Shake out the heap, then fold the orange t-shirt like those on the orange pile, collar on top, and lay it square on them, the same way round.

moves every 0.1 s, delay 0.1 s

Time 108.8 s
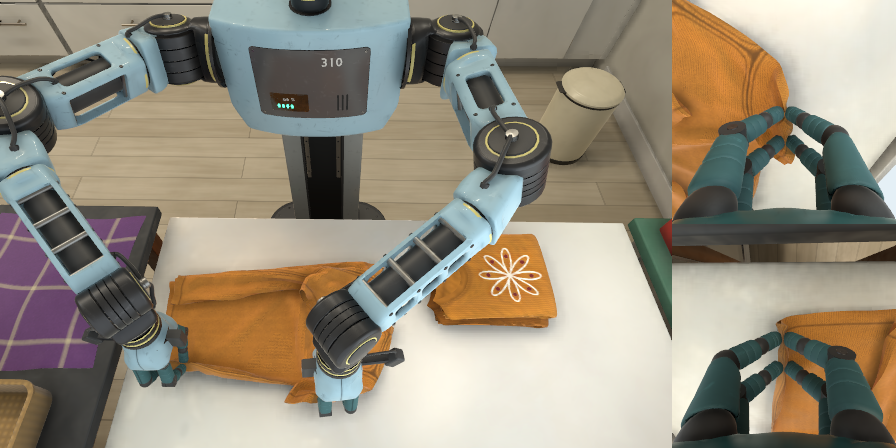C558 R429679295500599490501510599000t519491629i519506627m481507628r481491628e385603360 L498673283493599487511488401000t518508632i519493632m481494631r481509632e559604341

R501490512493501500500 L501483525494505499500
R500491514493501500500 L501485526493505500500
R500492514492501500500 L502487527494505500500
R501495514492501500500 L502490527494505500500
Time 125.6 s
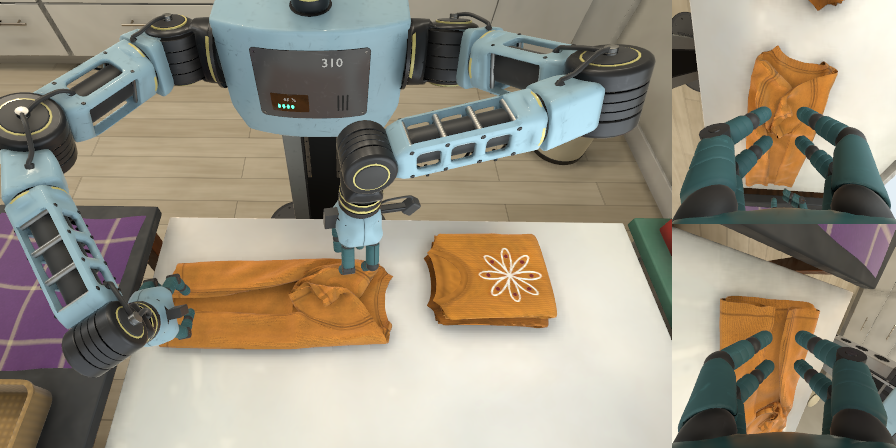C558 R431668315498586550475451584023t519480631i519520631m481519631r481481631e395604353 L503652330495600493525494403025t519521631i519479631m481479631r481521631e578587352

R510488487491483491500i500501500m500501500r500498500 L471499499500481499500m500499500r500501500
R510490488491483491500m500501500r500499500 L471499499499482499500
R510492489491484492500t500499500i500501500m500501500r500499500 L472499499499482500500t500501500i500499500
R510494490492483493500 L472500498499483500500
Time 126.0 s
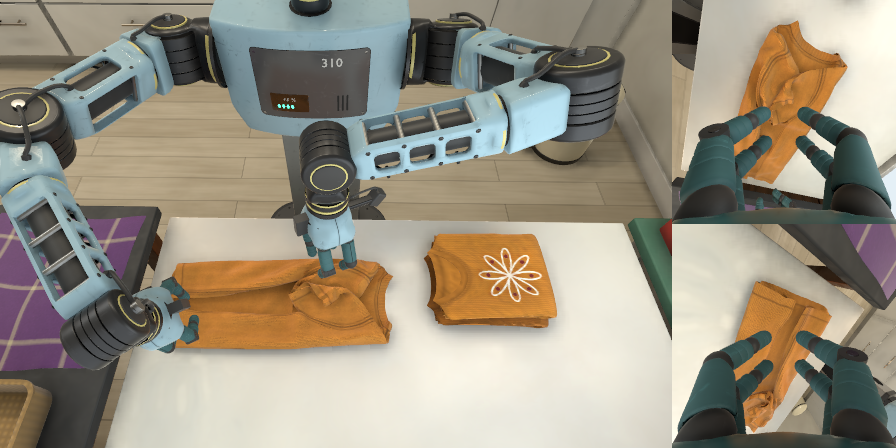C558 R435664310498592540454464581025t519480632i519521631m481520631r481479631e396603353 L493652329499600492546493411027t519522631i519478631m481478631r481522631e566585348

R511495491493482493500i500501500m500501500r500499500 L472500498499484501500
R511497492494481494500e507495497 L473501498499485501500
R511498492495481494500t500499500i500501500m500501500r500499500e508497496 L473501498498486502500m500499500r500501500
R511498492496481494500 L473503498498487502500
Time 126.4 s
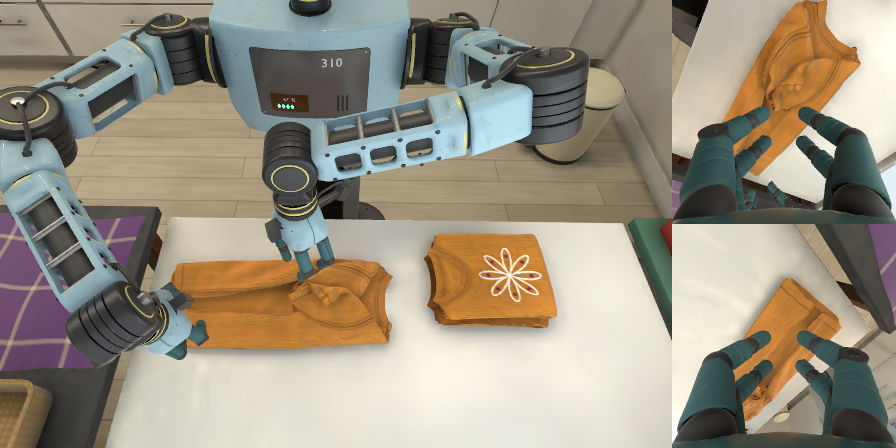C558 R438663306498595532435474571027t519479632i519521631m481521631r481479631e398601352 L483652328500600491562493422029t519522631i519478631m481478631r481522631e556584347

R511498492496481495500i500501500m500501500r500499500 L473504498498487502500
R511498492496481495500 L474505498499487502500
R511498493495481495500t500499500i500501500m500501500r500499500 L474505498499486503500t500501500i500499500
R511498493496480495500 L474506498499486503500
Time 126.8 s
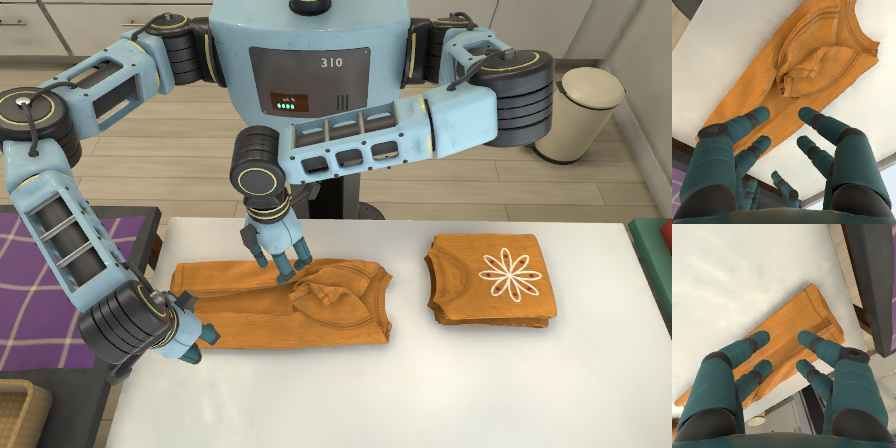C558 R441663303497596527419482556028t519478632i519522631m481522631r481478631e400602351 L474654327500599490574493433029t519522631i519478631m481477631r481523631e547585346

R512498494496480495500i500501500 L474507498498487502500
R511498494496480495500 L474508498498487502500
R511498494496481494500m500501500r500499500 L474509497498487502500m500499500r500501500
R511499495496481494500 L475510497498486502500
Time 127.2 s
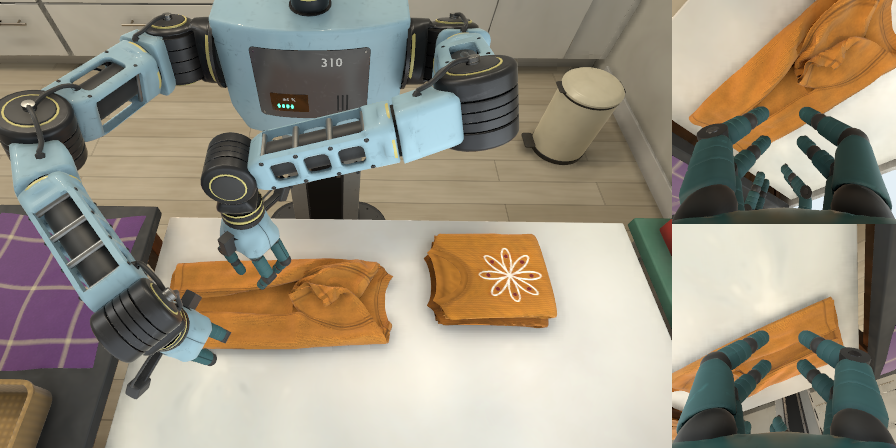C558 R445662300497598522407489536030t519477632i519523631m481523631r481477631e402602350 L465656326500599488584494445030t519523631i519477631m481477631r481523631e537586346

R512499495496481495500t500499500i500501500 L475510497499487502500
R511499497496481495500 L476510498499487502500
R511499498496483495500 L478509498499488502500t500501500i500499500
R508499499497486496500 L483507498498490502500
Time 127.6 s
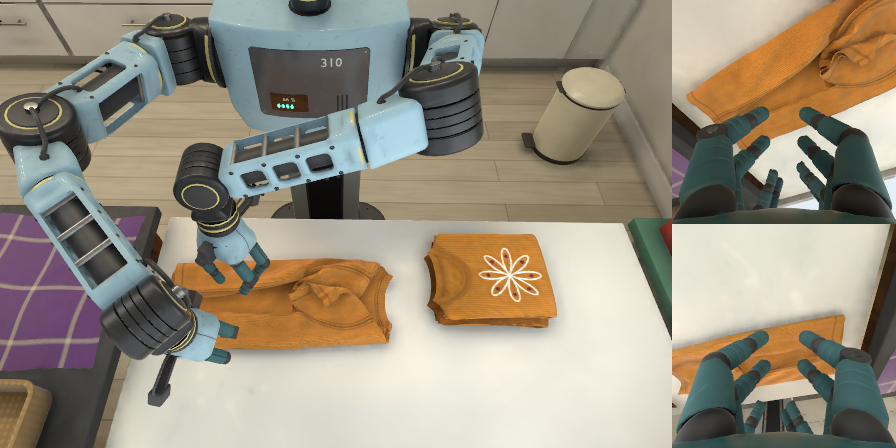C558 R449662298499599517401496514031t519476632i519524631m481523631r481476631e403602349 L456660325500599487591495460030t519523631i519477631m481476631r481524631e528590347

R506499499497490497500 L488506499499493502500
R504499499498494499500 L493503500
R503499500
hold
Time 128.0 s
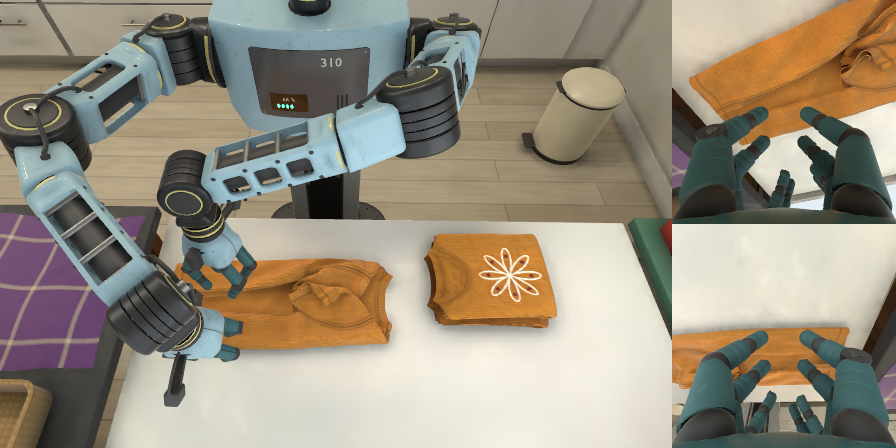C558 R450662297500599514400500503032t519476632i519524631m481523631r481476631e403603349 L451662324500599487594496467032t519524631i519476631m481476631r481524631e525591348

hold
L501499501499500500500
hold
hold
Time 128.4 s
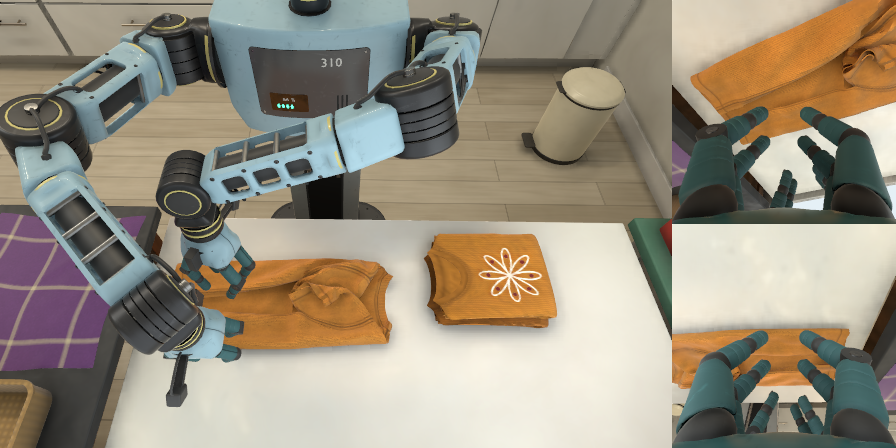C558 R451662297500599514400500502032t519476632i519524631m481523631r481476631e403603349 L451662324500599486594496467032t519524631i519476631m481476631r481524631e525591348

hold
hold
hold
R502499502
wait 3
B500499500
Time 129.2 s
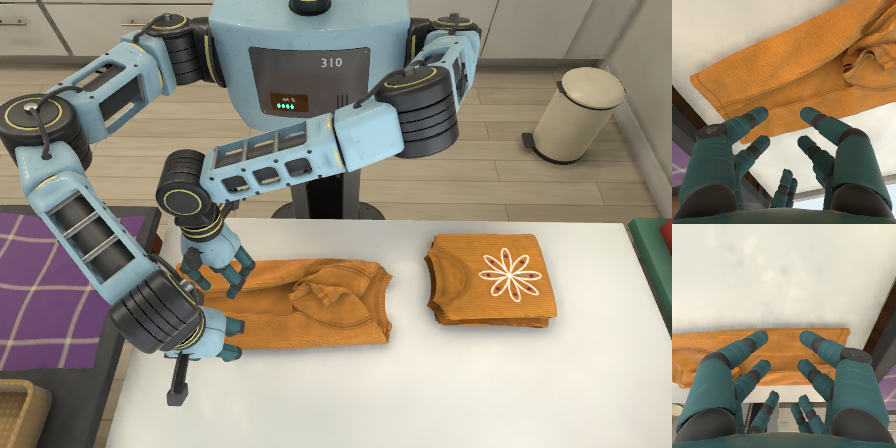C558 R451662297500599514400500502032t519476632i519524631m481523631r481476631e403603349 L451662324500599486594495467032t519524631i519476631m481476631r481524631e525591348

B496492500
B491478500
R498499502 B485464500
B481454499
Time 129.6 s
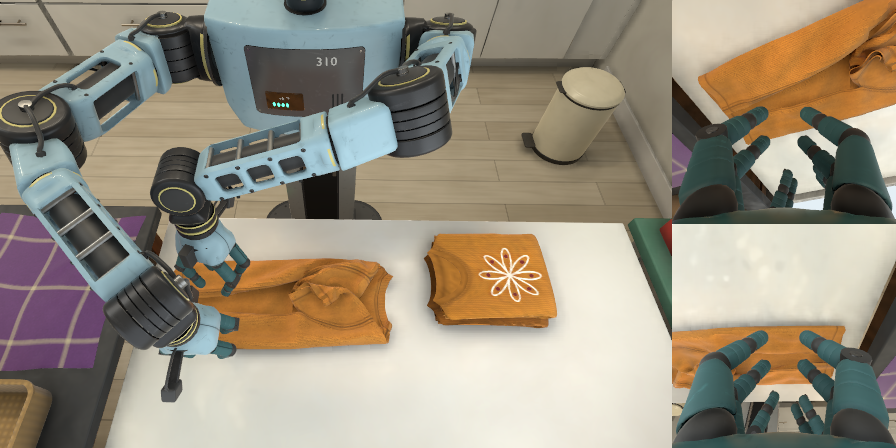C558 R444662300499599514400499502032t519476632i519524631m481523631r481476631e395602353 L445662328499599486594496467032t519524631i519476631m481476631r481524631e517591351

R495500502500500499500 B479450499
B480453499
B484463500
L505500499 B490477500
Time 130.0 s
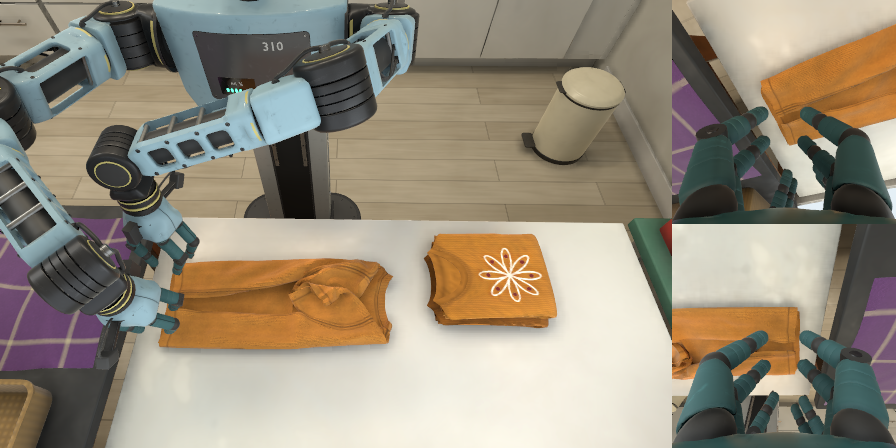C558 R422662310501599514400500503032t519476632i519524631m481523631r481476631e375603361 L423662337500599486594495467032t519524631i519476631m481476631r481524631e497591360

hold
hold
hold
hold
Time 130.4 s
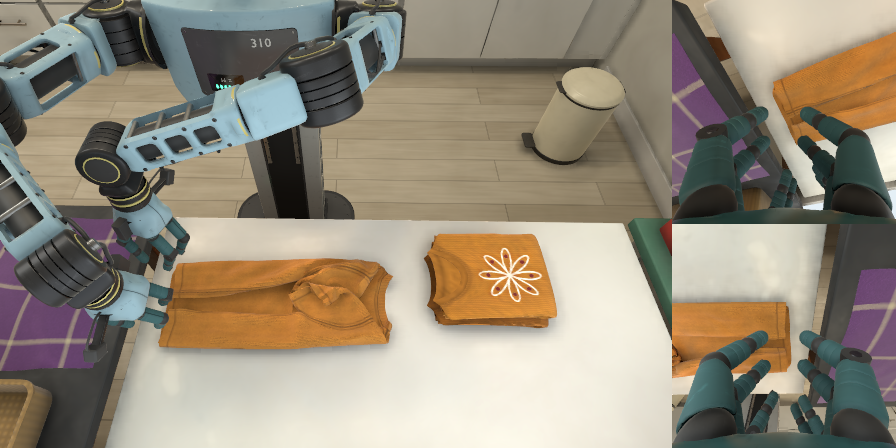C558 R422662310500599514400500503032t519476632i519524631m481523631r481476631e374603362 L423662337499599486594496467032t519524631i519476631m481476631r481524631e496591361

hold
hold
hold
hold
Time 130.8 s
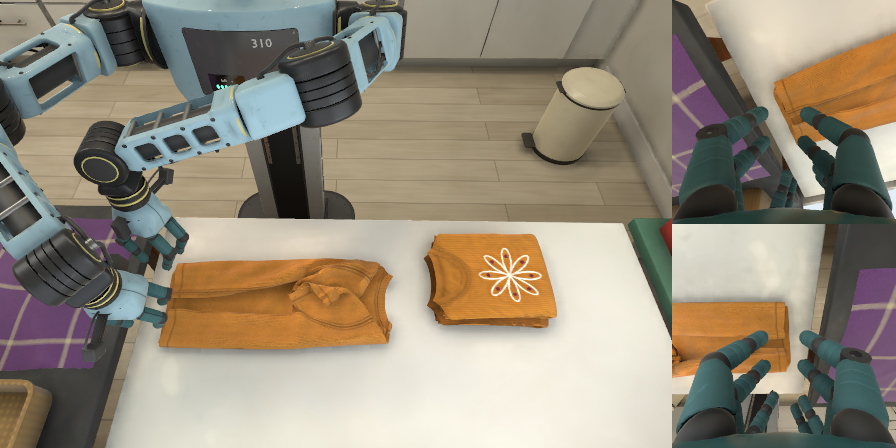C558 R421662311500599514400500503032t519476632i519524631m481523631r481476631e373603362 L422662338500599486594495467032t519524631i519476631m481476631r481524631e495591361

hold
hold
hold
R501503501 L500503501
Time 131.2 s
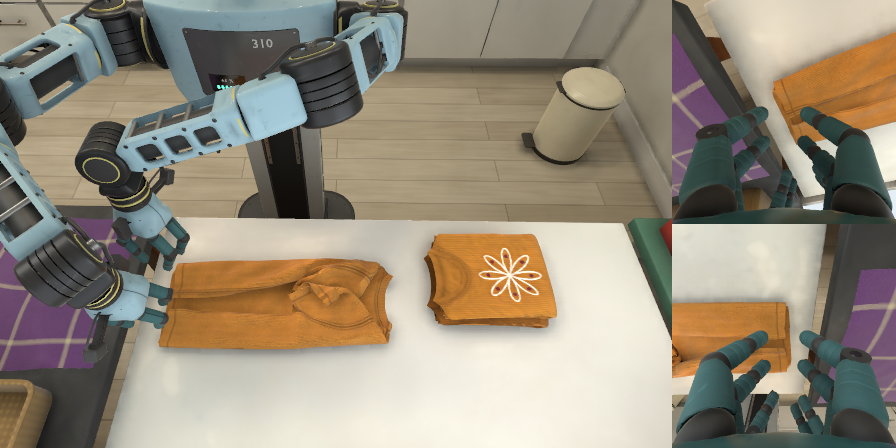C558 R421662310500599514400500503032t519476632i519524631m481523631r481476631e373603362 L422662338500599486594495467032t519524631i519476631m481476631r481524631e495591361

R501508501499500499500 L500508501500500499500
R501514502499500498500 L500515501501500498500
R501519502498500497500 L499520500501500497500
R501524502498500497500 L498524500502500497500
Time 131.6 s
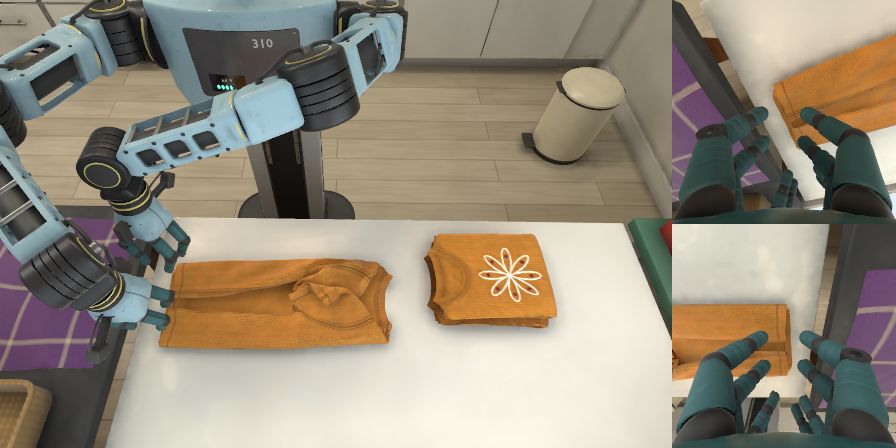C558 R421666311502599513400502503032t519476632i519524631m481523631r481476631e372605363 L421666338502599487594494467032t519524631i519476631m481476631r481524631e493593361

R501527501498500496500 L499526501502500497500
R500528501498500496500 L499527501502500497500
R500528502498500497500 L500528501501500497500
R501526502 L500527501
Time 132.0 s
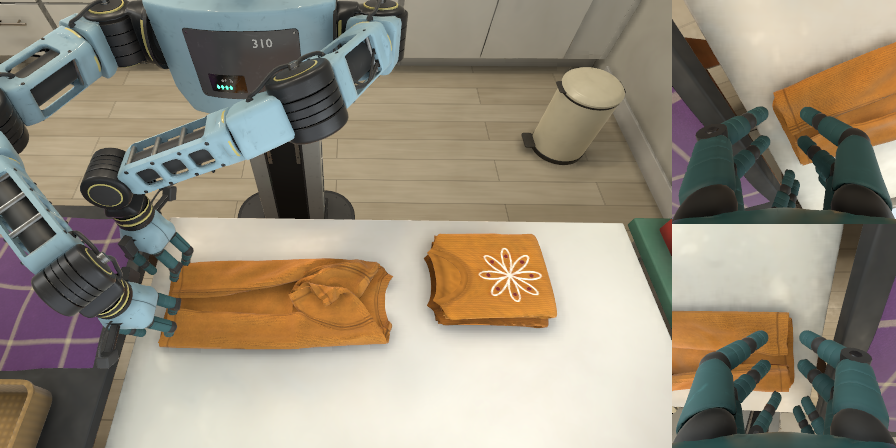C558 R421676311506599511400506503032t519476632i519524631m481523631r481476631e370609363 L421676337506599489594491467032t519524631i519476631m481476631r481524631e489599361

R501524501499500499500 L501525501
R501520501 L501520501
R501515501 L501515501
R501508501 L501508501
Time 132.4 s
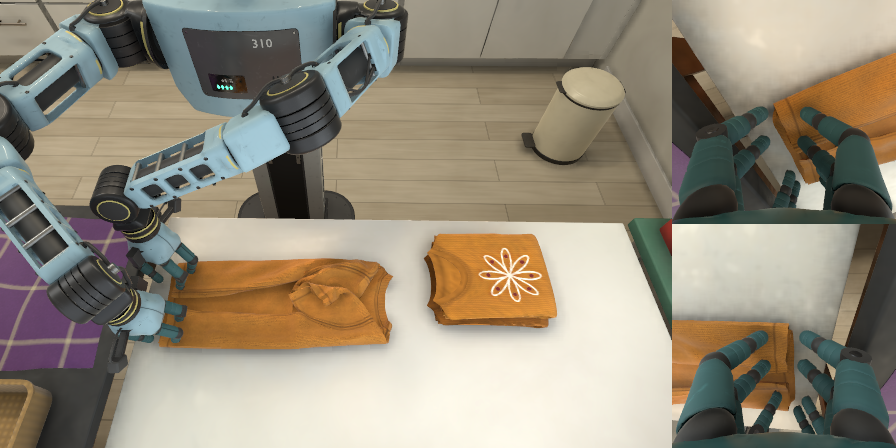C558 R421683311507599511400507502032t519476632i519524631m481523631r481476631e370613363 L421683337507599489594490467032t519524631i519476631m481476631r481524631e487603361

hold
R500502501t500500499
Lt500499500
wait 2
R502502501t500502500i500497500m500495499r500504499 L502502500t500497499i500503500m500504499r500495499
R503501501t500508498i500489497m500487496r500513496 L503502500t500492498i500511498m500512497r500487497
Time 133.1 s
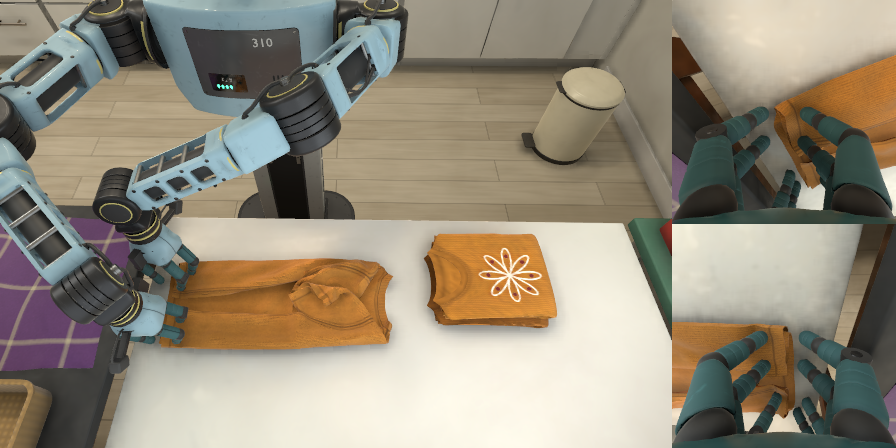C558 R421684311507599510400507502031t519476631i519523631m481523631r481476631e370613363 L421684338506599489594491467031t519524631i519477631m481476631r481524631e487604361

R504502501t500515495i500477492m500476490r500524491 L504502499t500485495i500522492m500523491r500477491
R504501501t500522491i500467484m500467483r500533483 L505501499t500479492i500531486m500531485r500469485
R504500501t500519492i500473486m500473485r500527486 L504500500t500481492i500527486m500527486r500473485
R504499501t500514495i500482490m500478488 L504500500t500487495i500518491m500520490r500479489
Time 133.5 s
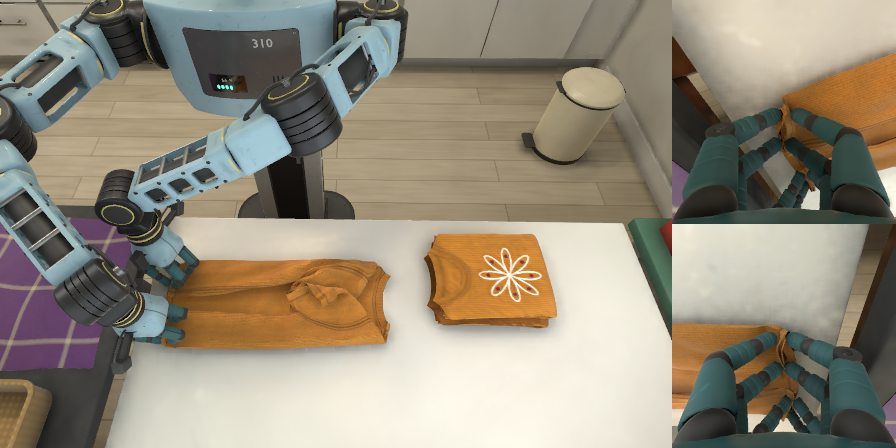C558 R422685311507599510400507502001t519489626i519506625m481508626r481492626e371613363 L422684337506599489594490467000t519511627i519494625m481492626r481507626e488604361

R504499501 Lr500480489
R504500501i500481490m500477488r500523488 L504500500t500487494m500521488r500478488
R504501501t500509497i500486494m500483492r500517492 L504501500t500485494i500520489m500523487r500477487
R504501501t500503500i500494499m500492498r500509498 L504501500t500485493i500520488r500476486
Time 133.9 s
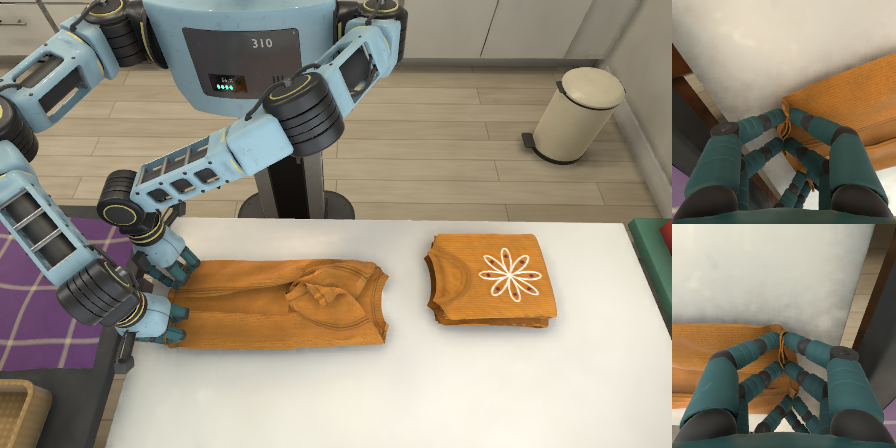C558 R423684311507599510400507502001t519490627i519506626m481507627r481492628e371613362 L423684337506599489594490467000t519510627i519494626m481493627r481507627e489603360

R504501501t500505499i500493498m500490496r500510496 L504501500
R504501501t500508498i500489496m500486494r500514494 L504502499t500484493i500522488m500524486r500475485
R503502501t500511496i500485493m500482491r500518491 L504502499m500524485
Rt500513494i500482490m500479488r500521488 Li500522487
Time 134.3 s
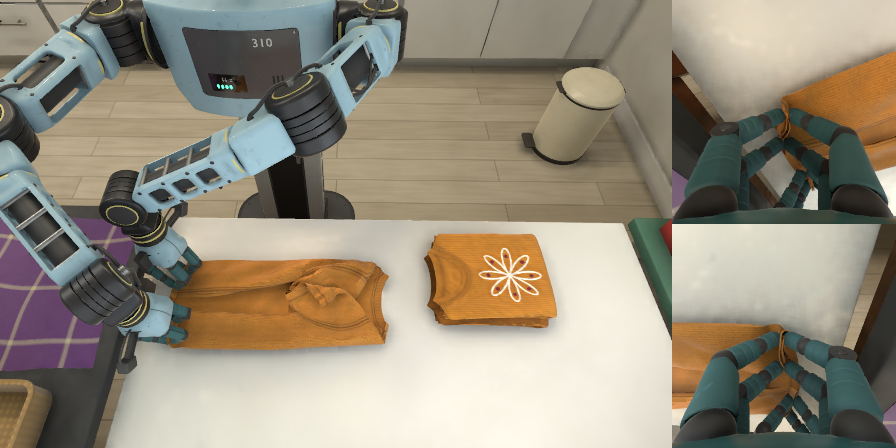C558 R424684311507599510400507502001t519490629i519507628m481508628r481492629e372613362 L423684337506599489594490467000t519510628i519494627m481493628r481507628e490603360

R502503500t500515493i500478488m500476486r500525486 Lt500483492m500525485r500475484
Rt500517491i500476485m500473483r500527483
hold
Rr500527483 Li500523486m500525484
R501502501
Ri500476485 Lr500474483
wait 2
R501499501500500501500 L502499501500500501500
R502495501500500502500 L502495501500500502500
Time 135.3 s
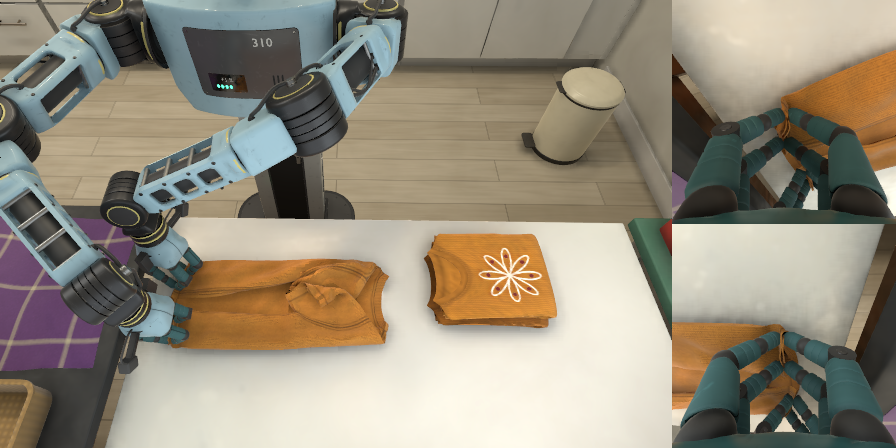C558 R425684311508599510400507502000t519490629i519507627m481507629r481492629e372613362 L424684337507599489594490467000t519510628i519494627m481493628r481507628e490603360

R503488501500500504500 L503488500500500504500
R505481501501500505500 L504481500500500505500
R506476501500500507500t500512495i500483491m500480489r500520489 L506476501500500506500t500483491
R507474501500500508500t500506498i500491497m500488495r500512495 L507475502500500508500
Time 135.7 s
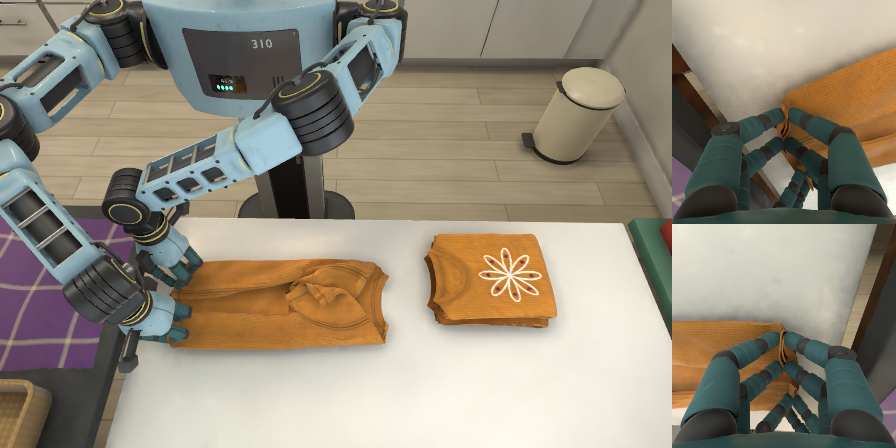C558 R425680311503599510400503502000t519490629i519507627m481507629r481492629e374610361 L424680336502599490594494467000t519510629i519494627m481493628r481507628e494599359

R509474501500500509500i500492497m500489495r500511495 L509474501500500509500
R511474501500500510500 L511474501500500510500
R513475501500500511500i500491496r500512495 L513475501501500511500
R514475501500500512500 L514476501501500511500
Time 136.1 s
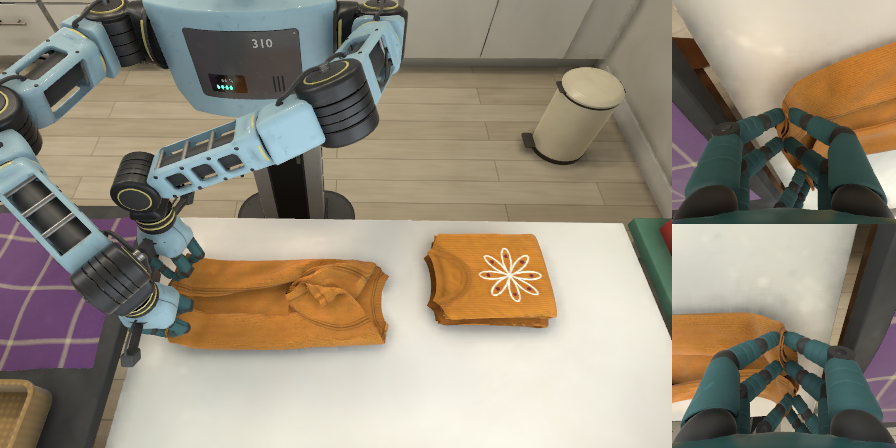C558 R428672310493599510400492503001t519490629i519507628m481508629r481492629e380606359 L427672336492599489594504467000t519510629i519494627m481493628r481507628e505594357

R515477501501500512500 L515477501501500512500
R517478501501500512500m500488495 L517479501500500511500
R518481501500500511500 L518481501500500511500
R518483501500500510500 L518484501500500510500
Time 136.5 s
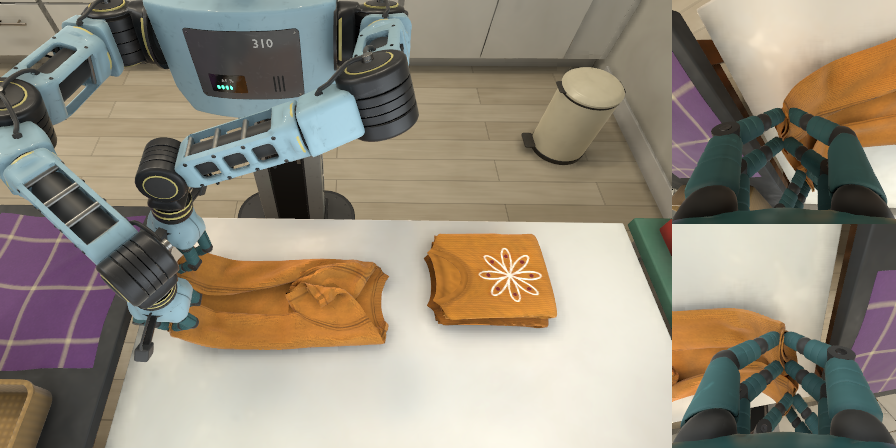C558 R433664310479597511402479502001t519490629i519507628m481508629r481492629e391602357 L432664336478597490593517467000t519510628i519494627m481493628r481507628e518591356

R515487501500500508500 L515487500501500508500
R512491501500500506500 L512490500501500506500
R507495501 L507494501
hold
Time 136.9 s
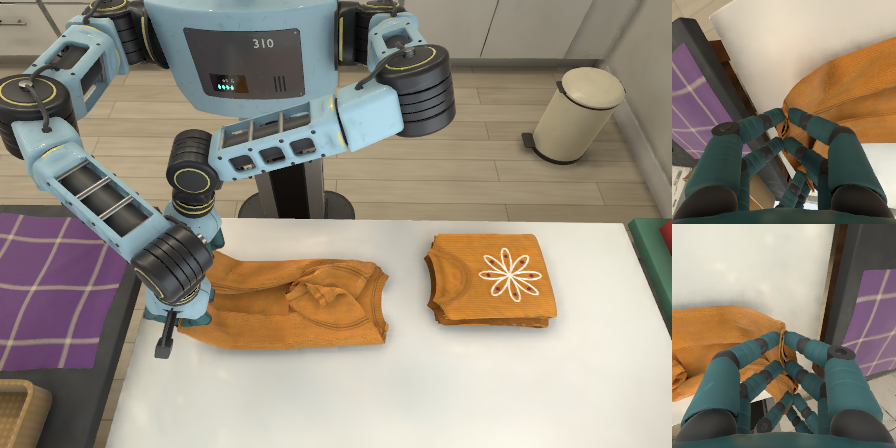C558 R438660310470595511405470502001t519490629i519507628m481508629r481492629e399601357 L437660336469595490591526467000t519510628i519494627m481493628r481507628e527590357

L501499501
hold
hold
hold
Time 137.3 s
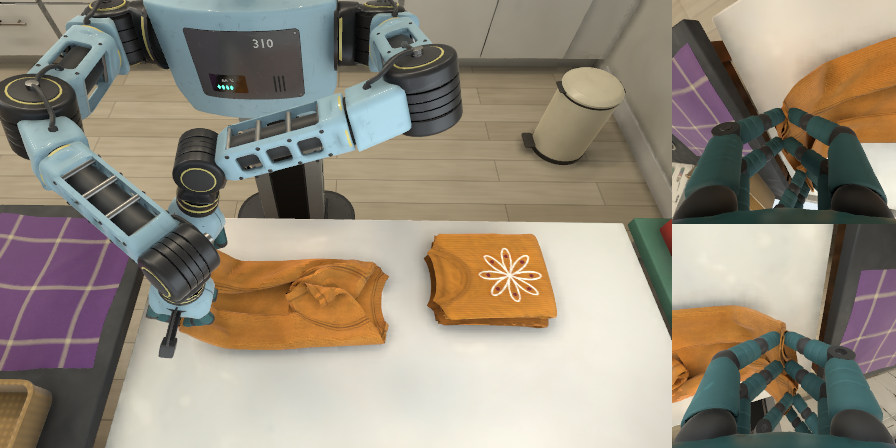C558 R438659310470595511405469502001t519490629i519507628m481508629r481492629e399601357 L437659336469595491591527467000t519510628i519494627m481493628r481507628e527590357

hold
hold
R499500501
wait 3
B500501500
B500506500
R500499501 B500517500
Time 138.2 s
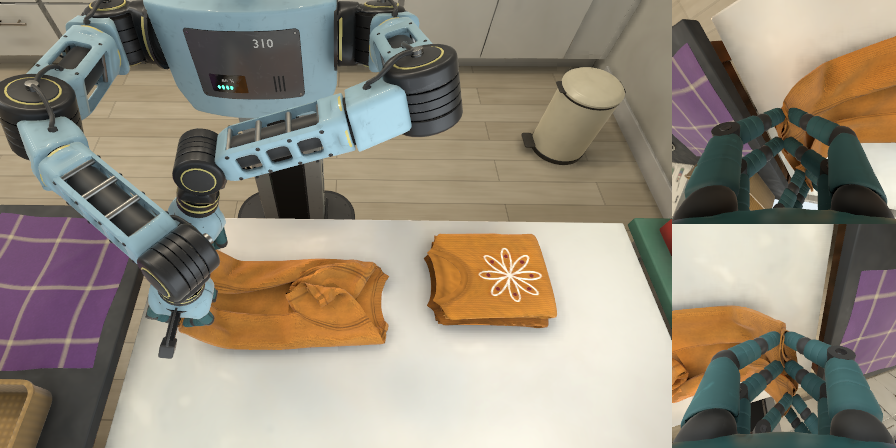C558 R438660310470595511405470502001t519490629i519507628m481508629r481492629e400601357 L437659336469595491591527467000t519510628i519494627m481493628r481507628e528590357

B499530500
B499542500
B499552501
B499559501
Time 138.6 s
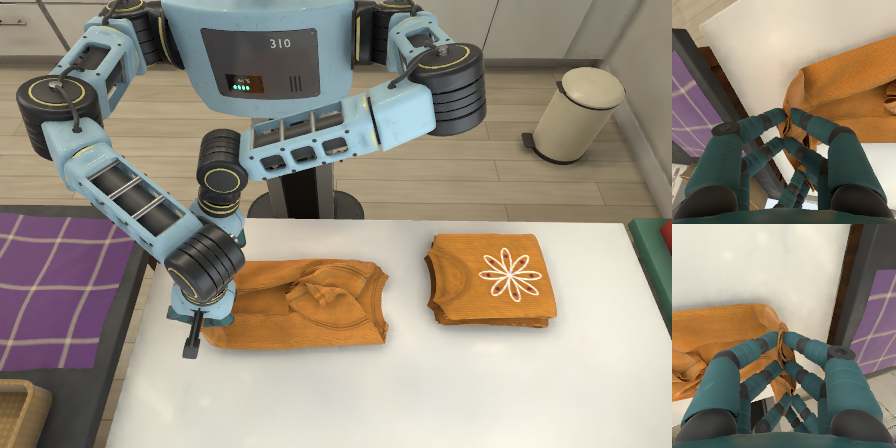C558 R452659310470595511405470502001t519490629i519507628m481508629r481492629e417601357 L451659336469595490591526467000t519510629i519494627m481493628r481507628e545590357

B498563501
B498564500
B498563500
B499559501
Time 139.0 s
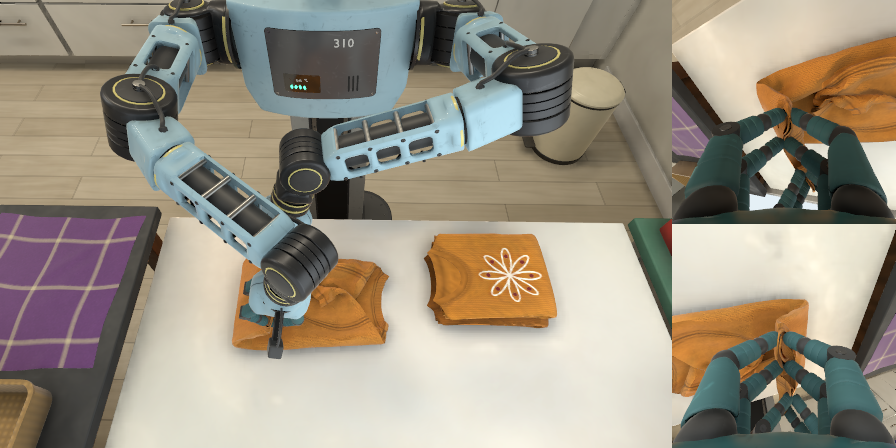C558 R479659310470595511405469502001t519490629i519507628m481508629r481492629e443601357 L478659336469595490591527467000t519510629i519494627m481493628r481507628e571590357

B499553501
B499545501
R497500501500500500500 B499535500
B500522500
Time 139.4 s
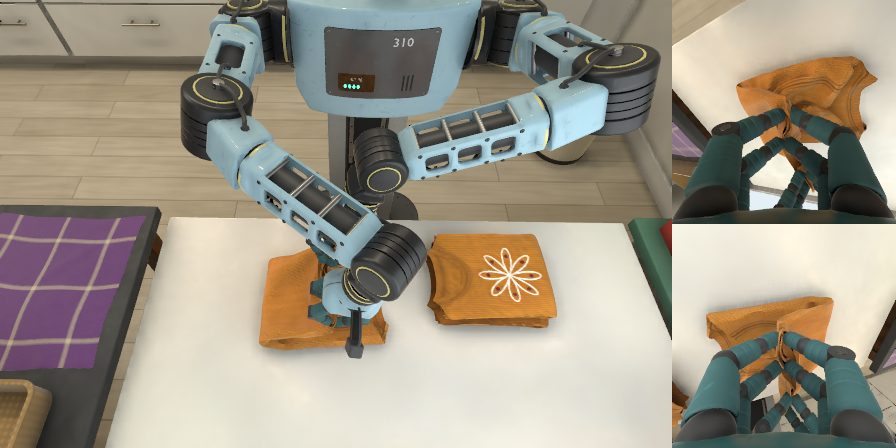C558 R502660310469595511405469502001t519490629i519507628m481508629r481492629e463601357 L501659336468594490591527468000t519510629i519494627m481493628r481507628e591590357

B500510500
hold
hold
hold
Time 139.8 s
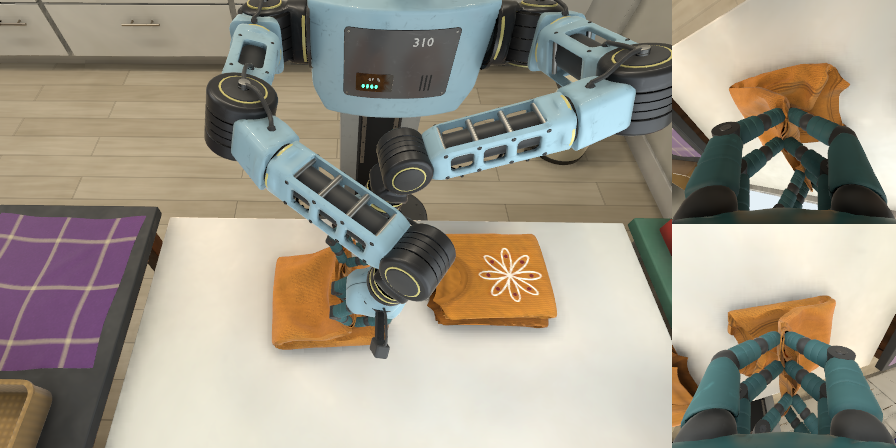C558 R505660310470595511405469502001t519490629i519507628m481508629r481492629e466601357 L504659336469595490591527468000t519510629i519494627m481493628r481507628e594590357

hold
hold
hold
hold
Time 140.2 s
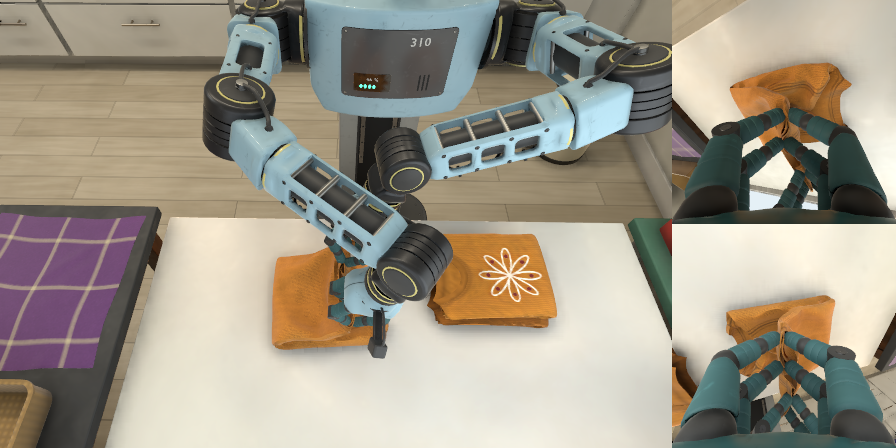C558 R505660310469595511405469502001t519490629i519507628m481508629r481492629e466601357 L504659336469595490591527468000t519510629i519494627m481493628r481507628e594590357

hold
R502502502500500501500 L502502502500500501500
R505505502500500502500 L505504502500500502500
R509509503500500504500 L508508502500500504500
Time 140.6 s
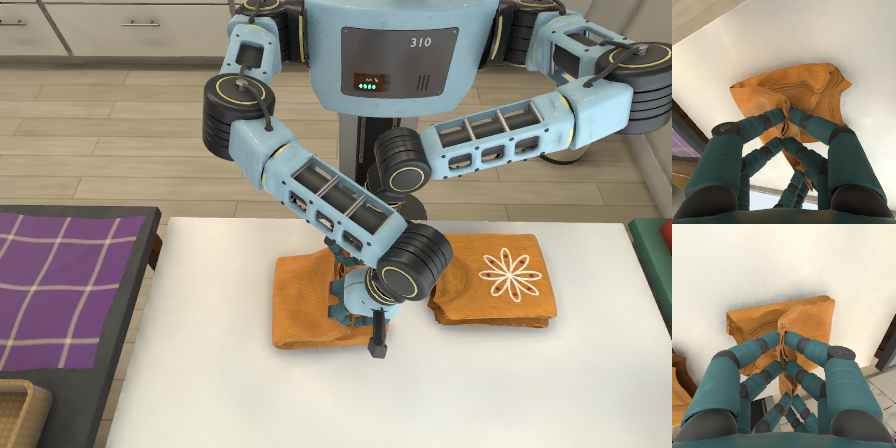C558 R505660310469594511405469502001t519490629i519507628m481508629r481492629e467601356 L504660336468594490591527468000t519510629i519494627m481493628r481507628e595591357

R512513503500500506500 L510512502500500506500
R513516503500500507500 L512515503500501507500
R513519503500500508500 L513517503500501508500
R513520503499500508500 L513518503500501508500m500525484
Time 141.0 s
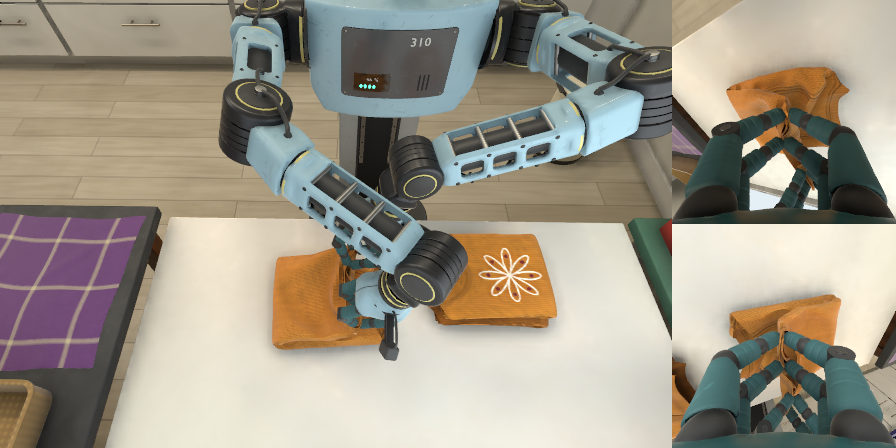C558 R509665311463592512407462502001t519490629i519507628m481508630r481492629e475604356 L508664336462592491589533467000t519510628i519494627m481493628r481507628e602594358

R513521503499500509500 L512519503500500508500
R512521502499500509500 L511520502500500508500
R511521501500500509500t500507498 L510521501500500508500
R509521501500500508500t500508497i500489495m500486493r500514493 L509521501500500508500
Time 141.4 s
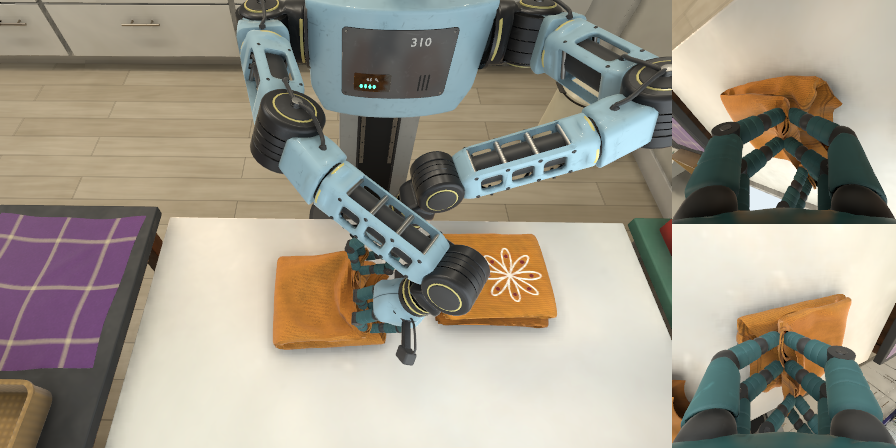C558 R513672311453588512412453502001t519490629i519507628m481508630r481492629e487611358 L512671337453588491585542467000t519510628i519494627m481493628r481507628e609599358

R508519501500500507500t500507498i500490496m500487494r500512495 L508520501500500508500
R506514501499500505500t500508497i500488495m500485493r500514494 L506516501500500507500
R504510502499500504500t500510495i500485492m500482491r500517491 L505513501500500505500
R501505502t500507497i500489495m500487494r500513494e516516508
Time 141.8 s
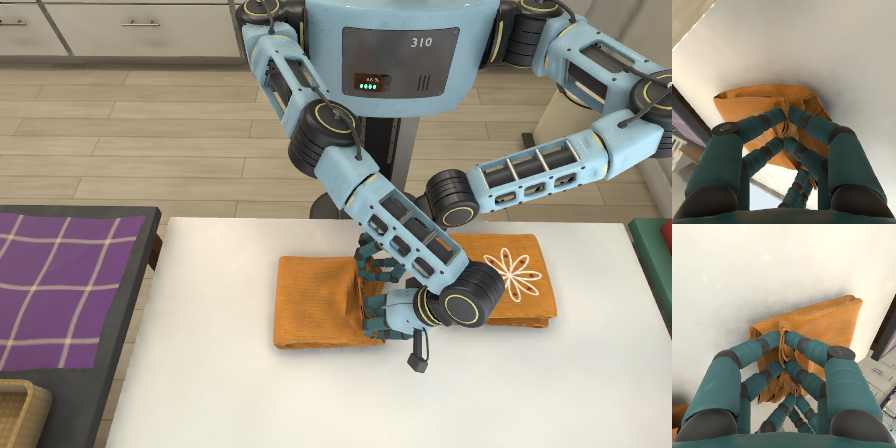C558 R516678311447584512416446502001t519490630i519507629m481508630r481492630e498618363 L514677337446583491581549467000t519509628i519494627m481493628r481507628e614605359

hold
hold
hold
hold
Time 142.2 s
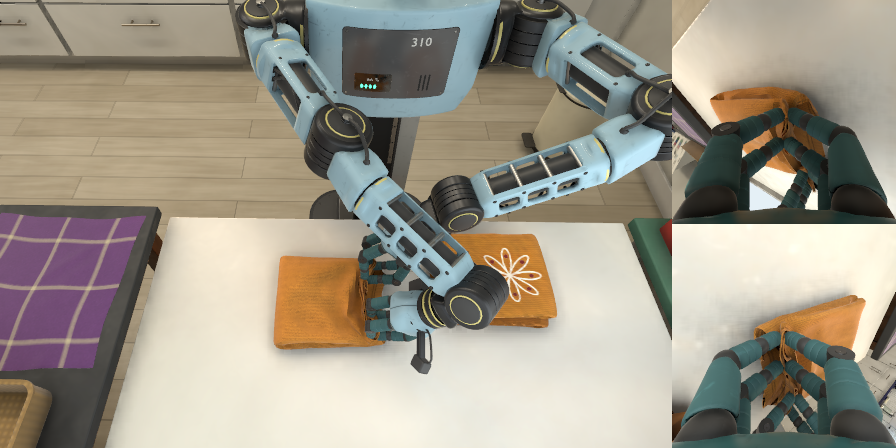C558 R516679311445583512417445502001t519490629i519507629m481508630r481492630e499621364 L515678337444583491580550467000t519509628i519494627m481493628r481507628e614605360

hold
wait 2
L497500501
hold
R498499502500500500500
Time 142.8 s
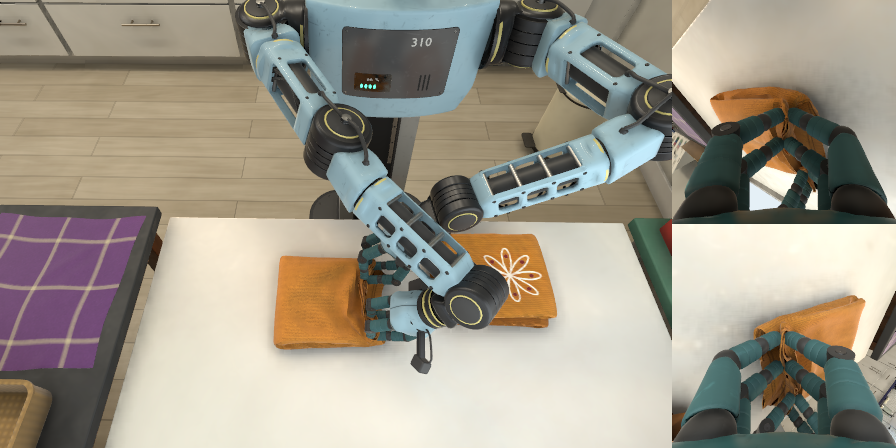C558 R516679311445583512417445502001t519490629i519507629m481508630r481492630e499621364 L514678337444583491580550467000t519509628i519494627m481493628r481507628e614605359

hold
hold
hold
hold
hold
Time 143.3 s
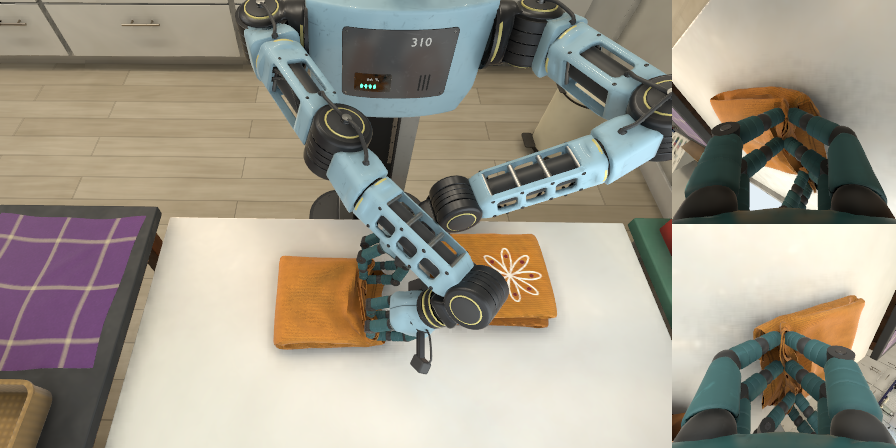C558 R516679311445583512417445502001t519490629i519507629m481508630r481492630e499621364 L514678337444583491580550467000t519509628i519494627m481493628r481507628e614605359

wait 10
R499499502500500499500 L500499501500500499500
R500499502500500497500t500506498i500492496m500489495r500510495 L500499501500500498500t500484492i500522487m500524486r500476485
R500499502500500495500t500504499i500495498m500492497r500507497 L501498501500500495500t500486494i500519490m500521489r500479488
R500498502500500493500t500503500i500496499m500493498r500506498 L502498501499500493500t500488495i500517491m500519490r500480489
R501498502500500492500t500501500i500498500m500496499r500503499 L503497501499500492500t500491497i500512495m500513494r500486493
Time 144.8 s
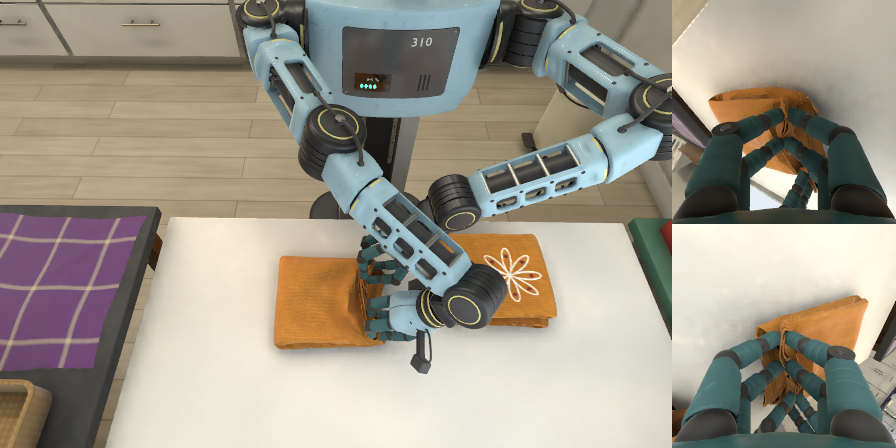C558 R517679311449585512414448502002t519490630i519508629m481508630r481492630e495619362 L515678337448585491582547467000t519509629i519493628m481493628r481508629e612604359

R502497502499500491500t500496500i500505501m500504500r500496500 L503497501499500491500t500501500i500499500m500500499r500499499
R503497502499500491500t500493501i500509502m500509501r500492501 L503497501500500491500t500507502i500490503m500490502r500509502
R503496502500500490500t500493501i500509501m500510501r500491501 L504497501500500490500t500510502i500487503m500487503r500512502
R503496501500500490500t500492501i500510501m500510501r500490501 L504497501500500490500t500512502i500485503m500485503r500514502
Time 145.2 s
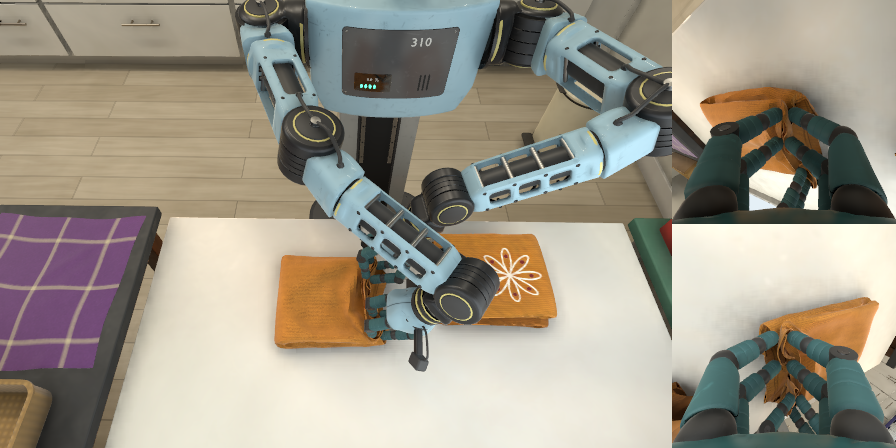C558 R518678311458590511410457503014t519484631i519514631m481514631r481486631e487617359 L516677337457590490586538467012t519515631i519487630m481487630r481513630e609601358

R504496501500500490500m500507500 L504497501500500490500t500507500i500491501m500491501r500509501
R504496501500500490500t500494500i500507500m500507500r500493500 L504496500500500490500t500506500i500493500m500493500r500507500
R504496501500500490500t500495500i500505500m500505500r500495500 L504496501500500490500t500505500i500495500m500494500r500506500
R504496501500500491500t500494500i500506500m500507500r500494500 L504496501499500491500t500505500i500495500m500494500r500506500
